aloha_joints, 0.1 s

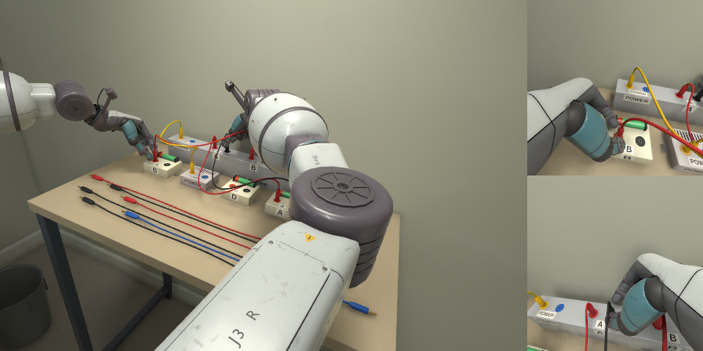R joints 130 15 -92 54 91 -44 57, 1047 99 115, 0 60 -80, 100 -5 -4, 9, tips 21 37 154, 23 79 155, 9 54 93. L joints 131 59 -98 89 82 -42 71, 923 314 60, 16 -59 -79, -92 -37 9, 10, tips 22 -37 153, 23 -78 154, 9 -55 90. Torso joints 286. Base. Camera 260 -314 483, 82 30 -48, 40 -91 11
[2.294, 1.034, -1.705, 1.558, 1.430, -0.728, 1.244, 0.08, 0.022, -0.037, 0.153, 0.023, -0.078, 0.154, 0.009, -0.055, 0.090, 2.271, 0.258, -1.597, 0.950, 1.584, -0.761, 0.998, 0.08, 0.021, 0.037, 0.154, 0.023, 0.079, 0.155, 0.009, 0.054, 0.093, 0.286, 0.000, 0.000, 0.000]

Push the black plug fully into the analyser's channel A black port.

[2.315, 1.058, -1.683, 1.554, 1.470, -0.763, 1.197, 0.10, 0.022, -0.036, 0.153, 0.022, -0.084, 0.155, 0.009, -0.055, 0.093, 2.295, 0.282, -1.579, 0.960, 1.601, -0.793, 0.978, 0.08, 0.021, 0.037, 0.154, 0.023, 0.079, 0.155, 0.009, 0.054, 0.093, 0.286, 0.000, 0.000, 0.000]
